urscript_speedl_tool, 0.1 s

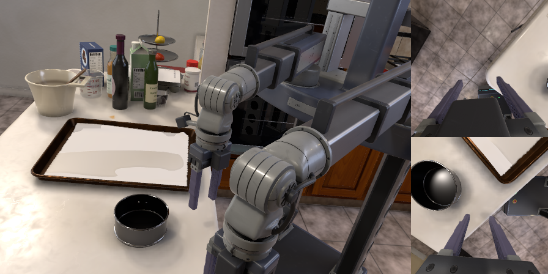R 52 460 588, 0 100 0, 74 0 68, 46. L 95 460 329, 0 100 0, -73 0 68, 80. Camera 531, 6 47 88, 99 -12 0

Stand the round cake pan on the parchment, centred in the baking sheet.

speedl(in_tool([0.101, -0.111, 0.000, 0.00, 0.00, 0.00]), a=5) # right
rq_move(110) # right
speedl(in_tool([0.000, -0.001, 0.000, 0.00, 0.00, 0.00]), a=5) # left
rq_move(0) # left
